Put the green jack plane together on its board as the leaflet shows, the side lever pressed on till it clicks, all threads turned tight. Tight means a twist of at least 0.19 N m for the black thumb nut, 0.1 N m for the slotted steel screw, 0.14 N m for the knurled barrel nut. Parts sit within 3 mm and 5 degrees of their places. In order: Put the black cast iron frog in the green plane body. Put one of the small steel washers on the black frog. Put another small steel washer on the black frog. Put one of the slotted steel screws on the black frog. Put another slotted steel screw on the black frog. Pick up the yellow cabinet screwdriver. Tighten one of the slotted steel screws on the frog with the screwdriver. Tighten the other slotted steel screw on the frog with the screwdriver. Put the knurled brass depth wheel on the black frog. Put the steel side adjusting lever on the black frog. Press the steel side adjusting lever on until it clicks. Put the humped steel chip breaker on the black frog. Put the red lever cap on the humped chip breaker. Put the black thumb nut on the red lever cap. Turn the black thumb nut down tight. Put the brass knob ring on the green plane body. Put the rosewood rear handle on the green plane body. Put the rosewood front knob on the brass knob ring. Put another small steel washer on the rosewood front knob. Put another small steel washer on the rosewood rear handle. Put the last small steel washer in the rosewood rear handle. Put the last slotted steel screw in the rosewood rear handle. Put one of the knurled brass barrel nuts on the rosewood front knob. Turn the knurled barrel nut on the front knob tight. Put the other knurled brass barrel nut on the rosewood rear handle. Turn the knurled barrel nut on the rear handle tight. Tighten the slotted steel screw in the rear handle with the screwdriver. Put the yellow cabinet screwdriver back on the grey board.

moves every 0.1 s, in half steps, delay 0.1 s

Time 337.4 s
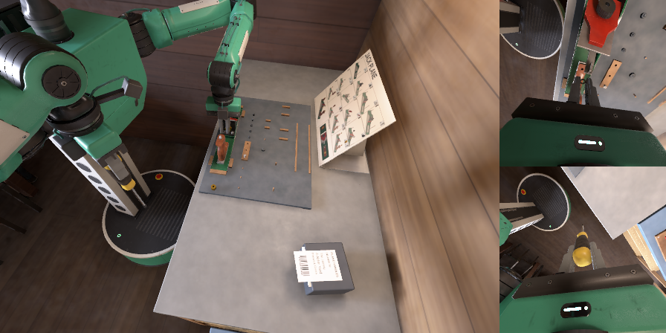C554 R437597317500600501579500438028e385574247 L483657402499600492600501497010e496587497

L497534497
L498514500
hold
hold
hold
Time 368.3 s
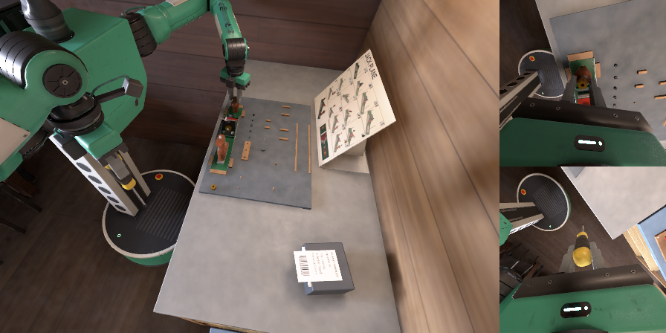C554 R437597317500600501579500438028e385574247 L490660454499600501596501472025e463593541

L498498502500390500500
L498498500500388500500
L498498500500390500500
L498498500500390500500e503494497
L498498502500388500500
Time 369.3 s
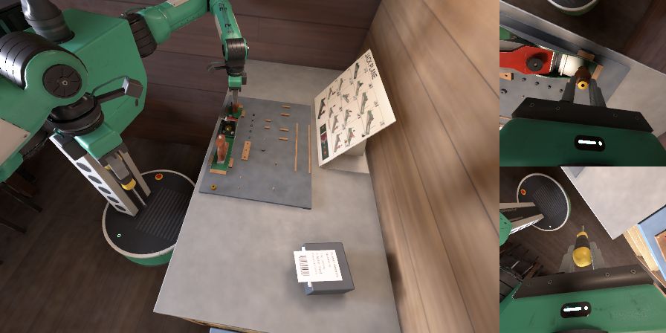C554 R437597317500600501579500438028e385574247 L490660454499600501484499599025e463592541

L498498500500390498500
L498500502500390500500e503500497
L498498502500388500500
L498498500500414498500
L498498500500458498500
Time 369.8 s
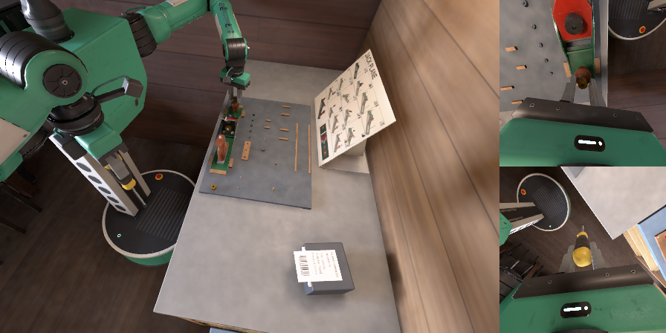C554 R437597317500600501579500438028e385574247 L490660454498600501407498536025e463593541

hold
hold
L498500502500502500475
hold
L498498500
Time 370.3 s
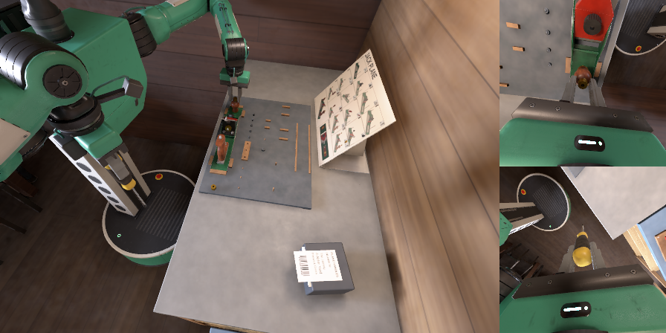C554 R437597317500600501579500438028e385574247 L490660454499600501402499518017e463593541

hold
L498498500500508500500
L498498500500546500500e502494498
L498498500500588500500
L498498500500606502500
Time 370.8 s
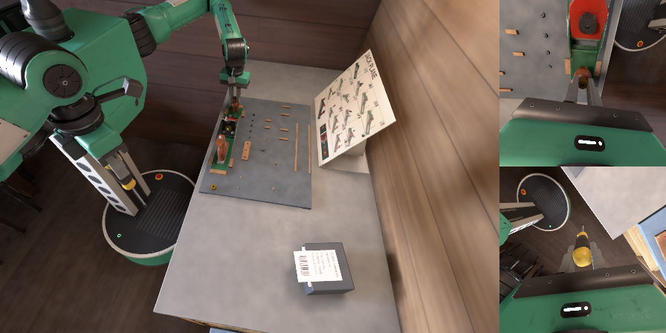C554 R437597317500600501579500438028e385574247 L490660454499600501406499533016e463593541

L498498500500610502500
L498498500500612500500e502498500
L498498500500612500500
L498498500500610500500e502494498
L498498500500612502500
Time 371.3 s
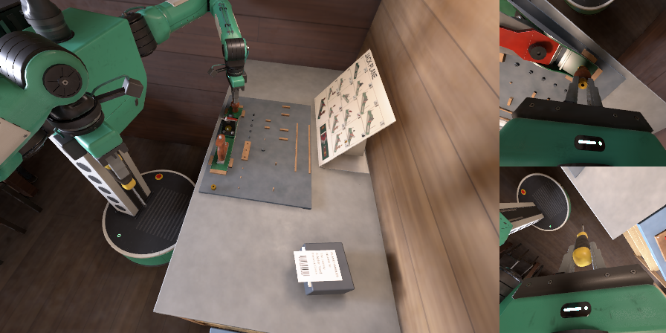C554 R437597317500600501579500438028e385574247 L490660454499600501480499598016e463593541

L498498500500610502500
L498498500500610500500
L498498500498610500500e500496500
L498498500498610500500
L500498500500612500500
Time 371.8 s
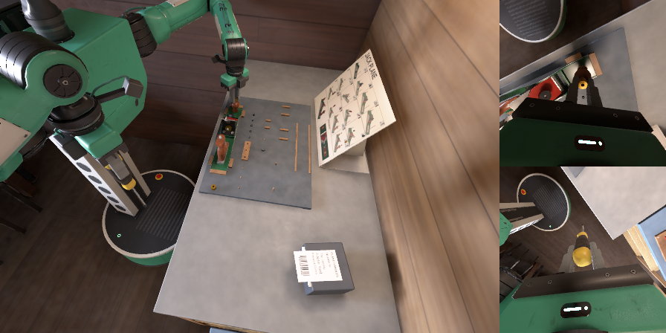C554 R437597317500600501579500438028e385574247 L490660454499600501576500565016e463593541

L500498500500612500500
L500498500500610500500e502494498
L498498500500610500500
L498498500500612500500
L498498500500612500500
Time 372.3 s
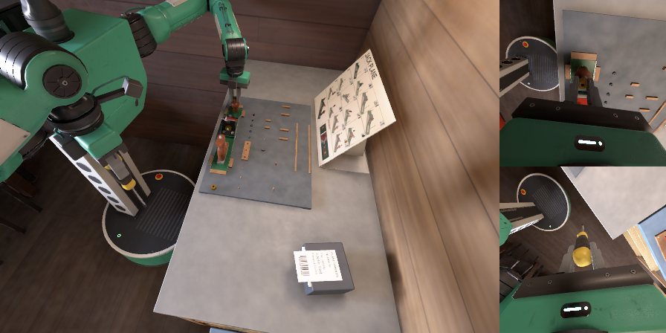C554 R437597317500600501579500438028e385574247 L490660454499600501594501466016e463592541

L498498500500610500500e502496498
L498498500500610502500
L498498500500612502500
L498498500498612500500
L498498500498612500500e500496500
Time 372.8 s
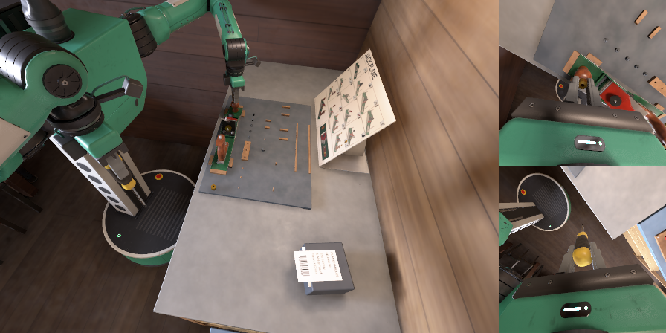C554 R437597317500600501579500438028e385574247 L490660454499600501506501400016e463593541

L498498500500612500500
L498498500500610500500
L498498500500604500500
L498498500500566500500
hold
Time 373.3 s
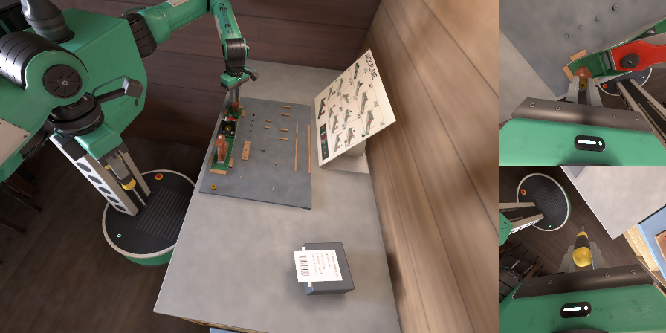C554 R437597317500600501579500438028e385574247 L490660454499600501424500435016e463593541

hold
hold
L498498500500500500510
L498498500500500500509
hold
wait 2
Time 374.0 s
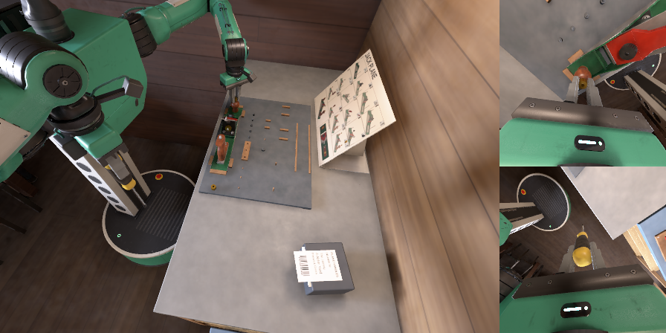C554 R437597317500600501579500438028e385574247 L490660454499600501418500443017e463593541

hold
L498498502500476500500e503492497
L498498502500430500500
L500498500500400500500
L498500500500390500500
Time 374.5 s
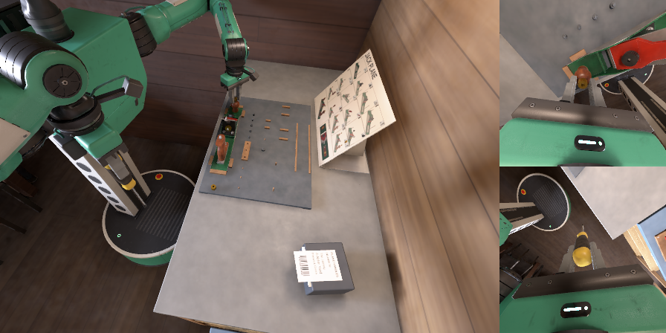C554 R437597317500600501579500438028e385574247 L490660454499600501442500419025e463593541

L498498500500388498500e503496497
L498498502500388498500
L498498502500388498500
L498500502500388500500
L498498500500388500500e502496498
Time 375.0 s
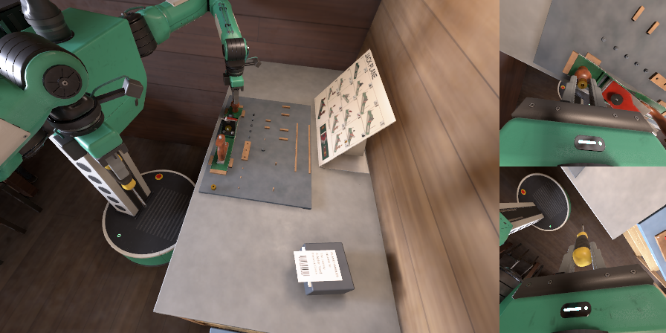C554 R437597317500600501579500438028e385574247 L490660454499600500532501405025e463593541

L498498500500390500500
L498498500500388500500
L498500502502388500500e504500499
L498498502502388500500
L498498500500390498500e502492498
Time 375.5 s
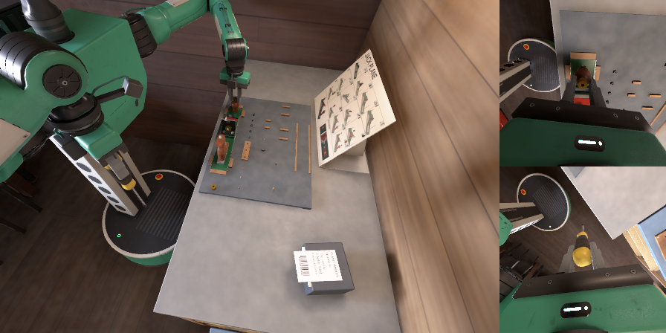C554 R437597317500600501579500438028e385574247 L490660454499600501598501482025e463593541

L498500500500390498500
L498496500500388500500
L498498500500390500500
L498500502500390500500
L498498500500390500500e502496498
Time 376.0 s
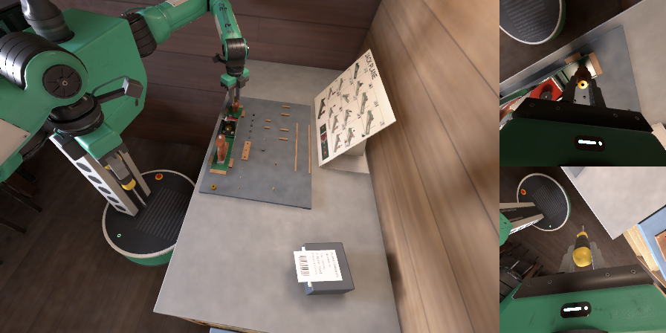C554 R437597317500600501579500438028e385574247 L490660454499600501555500583025e463593541

L498498500500390500500
L498498500500388498500
L498498502500388500500
L498498500500390500500e502496498
L498500500500388500500
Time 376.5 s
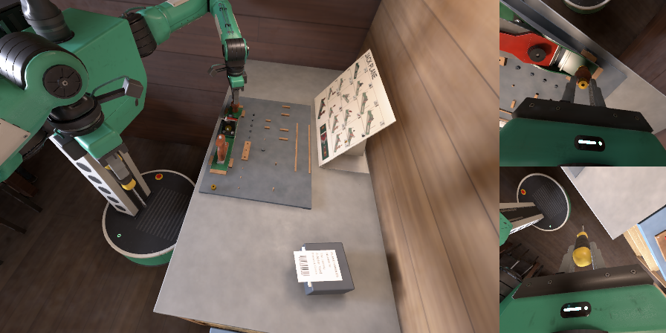C554 R437597317500600501579500438028e385574247 L490660454499600500454499589025e463593541

L498498500500390498500
L498498500500388498500e502498498
L498498500500414500500
L498498502500460500500
hold
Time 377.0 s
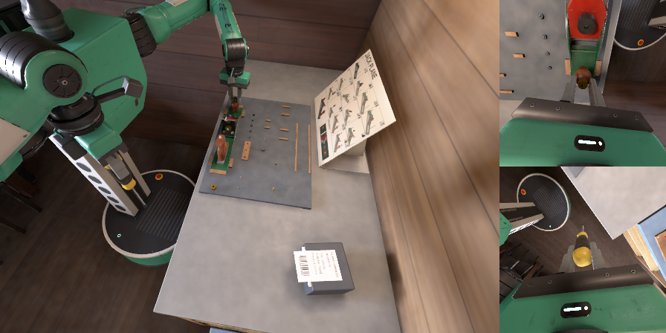C554 R437597317500600501579500438028e385574247 L490660454499600500403499522025e463593541

hold
L498498500
L498498500500500500475
hold
hold
hold
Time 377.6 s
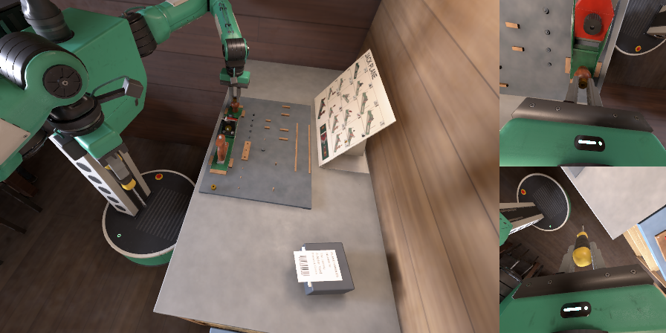C554 R437597317500600501579500438028e385574247 L490660454499600500402499518016e463593541

L498498500500526500500
L498500500500570500500
L498500500500602500500e502494500
L498500500500612500500
L498500500500610502500
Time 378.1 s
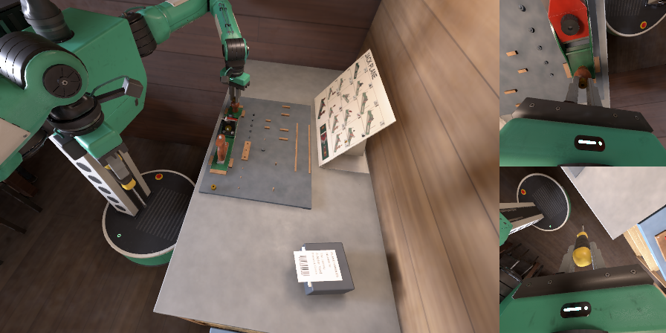C554 R437597317500600501579500438028e385574247 L490660454499600501426499567016e463592541

L498500500500612502500
L498500500500610502500e502496500
L498500500500610500500
L498500500500612500500
L498500500500612502500
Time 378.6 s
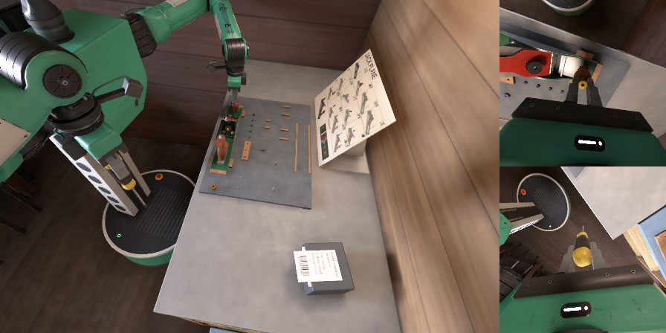C554 R437597317500600501579500438028e385575247 L490660454499600501512499599016e463592541

L498500500500610502500e502494500
L498500500500612500500
L498500500500610500500
L500500500500610500500
L500500500500612502500
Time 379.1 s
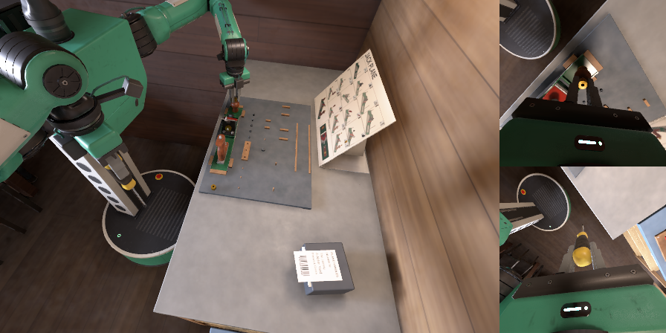C554 R437597317500600501579500438028e385574247 L490660454499600501596500528016e463593541

L498500500500610502500e502496500
L498498500498612500500
L498498500498610500500
L498498500500610502500e502498500
L498498500500610502500
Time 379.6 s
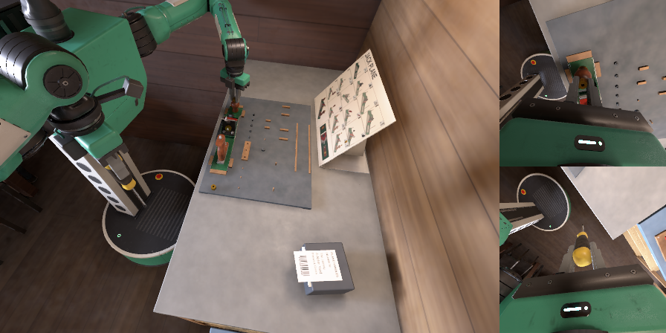C554 R437597317500600501579500438028e385574247 L490660454499600501579501438016e463593541

L498498500500612500500
L498498500500612500500e502496498
L498498500500612500500
L498498500500612502500
L498498500500610502500
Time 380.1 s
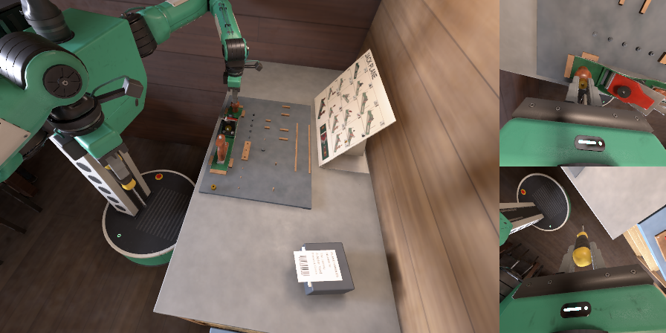C554 R437597317500600501579500438028e385574247 L490660454499600501485501401016e463592541

L498498500500612502500e502494500
L498498500498586500500
L498498500498542500500
hold
L498498500500500500500
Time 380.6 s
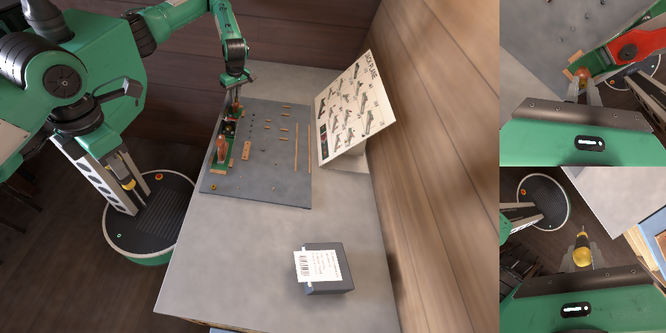C554 R437597317500600501579500438028e385574247 L490660454499600500417500444016e463592541

hold
hold
L498498500500500500510
L498498500500500500509
hold
hold
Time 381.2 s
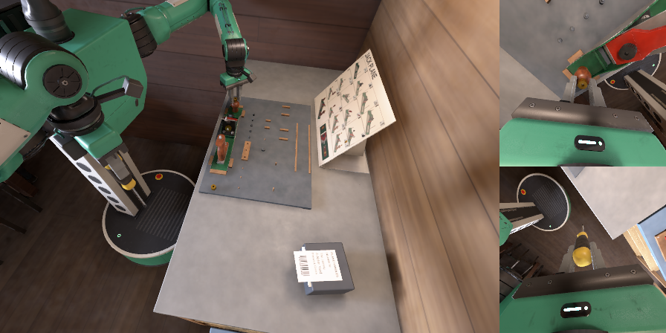C554 R437597317500600501579500438028e385574247 L490660454499600500418500443025e463592541

L498500502500474500500
L498500502500428500500
L498498500500398500500
L498498500500390500500e502496498
L500498502500388498500
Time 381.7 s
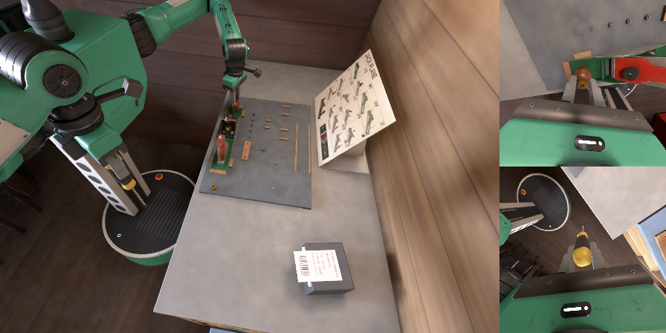C554 R437597317500600501579500438028e385574247 L490660454499600500471500404025e463593541

L500498502500386498500
L498500502500388500500
L498498500500388500500e506494493
L498498500502388500500
L498498500502388500500
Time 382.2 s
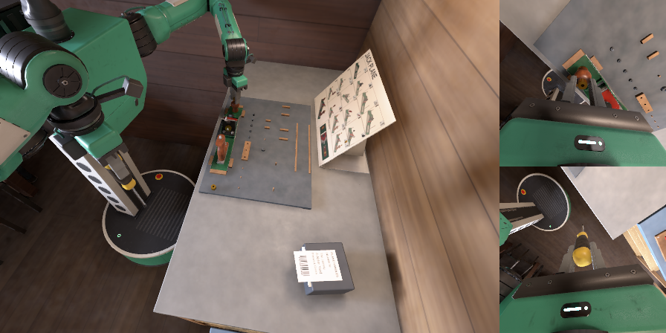C554 R437597317500600501579500438028e385574247 L490660454499600500570501429025e463592541

L496500501500388500500
L498498502500388498500e500496500
L498498502500388498500
L498496500500388500500
L498498500500388500500
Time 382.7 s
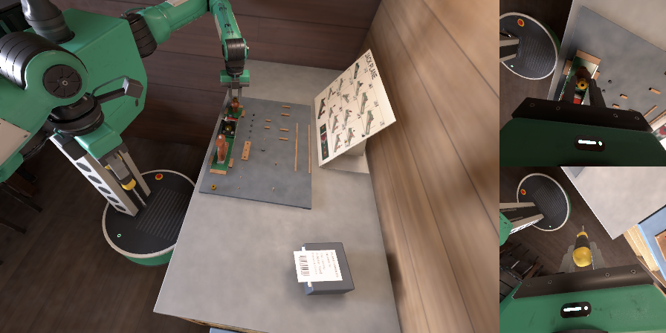C554 R437597317500600501579500438028e385575247 L490660454500600500598500517025e463593541

L498500500500388500500e505496495
L498498500500390500500
L498498500500390500500
L498500500500388500500
L498498500500386500500e503496497
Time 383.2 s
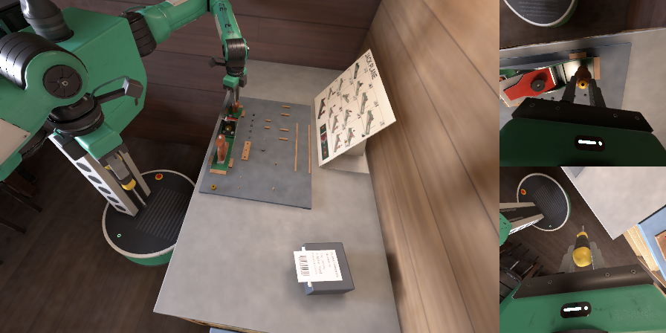C554 R437597317500600501579500438028e385574246 L490660454499600500533500595025e463593541

L498498502500388500500
L498498500500388498500
L498498500500414498500
L498498500500458500500
hold
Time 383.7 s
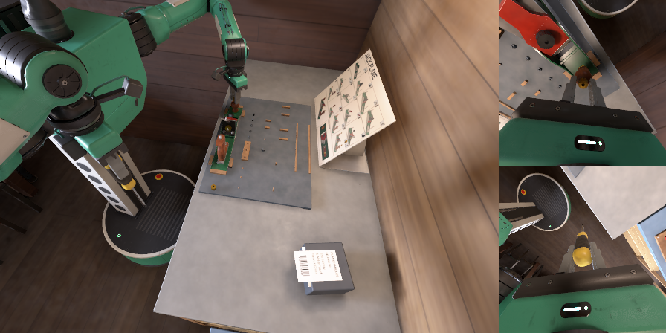C554 R437597317500600501579500438028e385574247 L490660454499600500444499583025e463593541

hold
L498498502500500500475
hold
hold
hold
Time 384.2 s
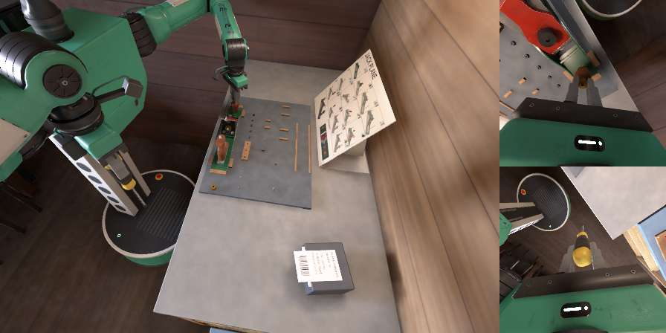C554 R437597317500600501579500438028e385574247 L490660454499600500443499582016e463593541

L498498500500508500500
L498498500500550500500e502492498
L498500500500592500500
L498500500500612500500
L498498500500614500500
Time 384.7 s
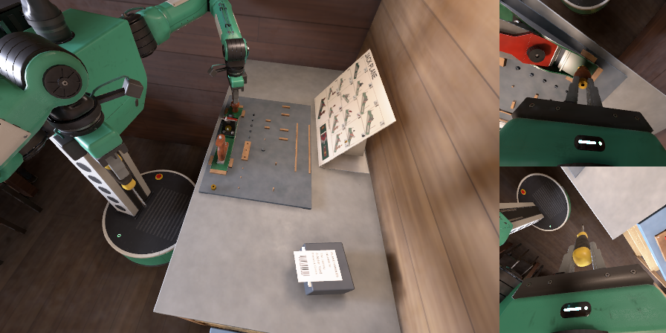C554 R437597317500600501579500438028e385575247 L490660454499600501487499599016e463593541

L498500500500614500500e502494500
L498500500500614502500
L498500500500616502500
L498500500500614500500
L498500500500614500500e502498500
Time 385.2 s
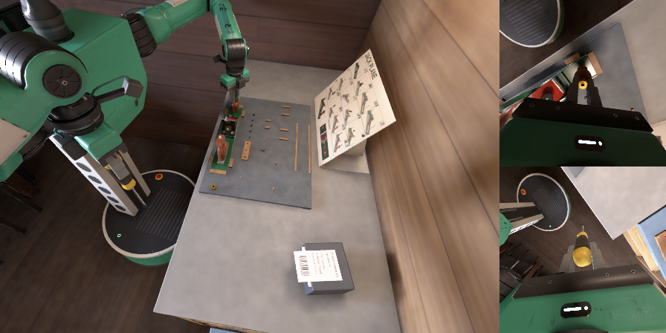C554 R437597317500600501579500438028e385574247 L490660454499600501582500558016e463593541

L498498500500616502500
L498498500500614502500
L498498500498610502500e500496498
L500498500498584500500
L500498500500554500500
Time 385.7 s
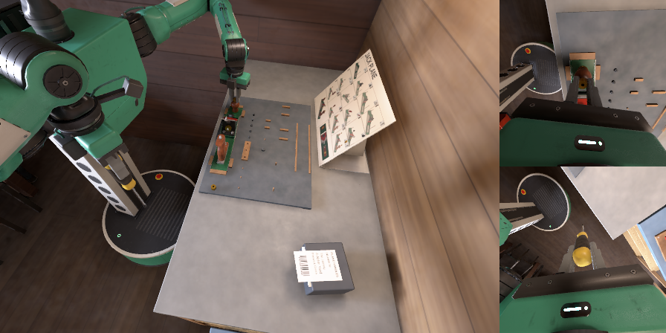C554 R437597317500600501579500438028e385574247 L490660454499600501591501459016e463592541

L500498500500542500500
L500500500500538500500
L500500500500528500500
L500498500500518500500
L500498500500512500500
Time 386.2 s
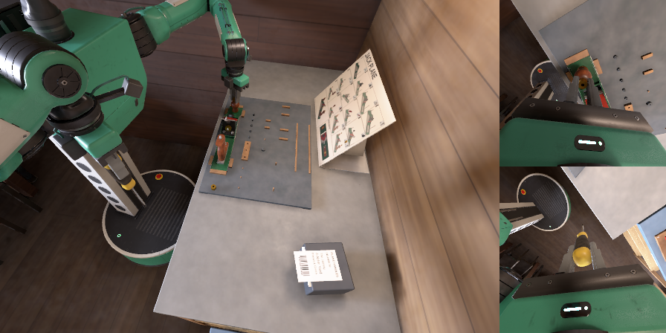C554 R437597317500600501579500438028e385574247 L490660454499600501571501429016e463593541

L500498500500512500500
L500498500500514500500
L500498500500514500500
L498498500500498500500
hold
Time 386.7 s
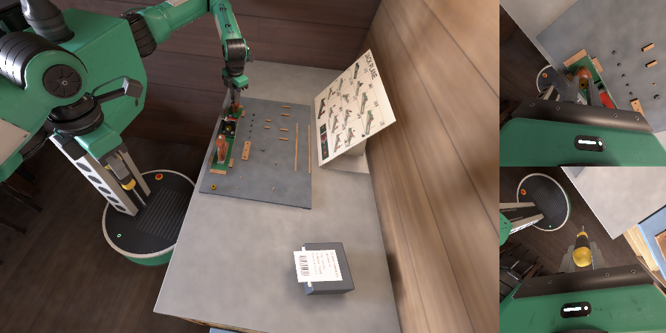C554 R437597317500600501579500438028e385574247 L490660454499600501565501424016e463593541

hold
hold
hold
L498498500500512500500
L498498500500526500500
L500498500500532500500
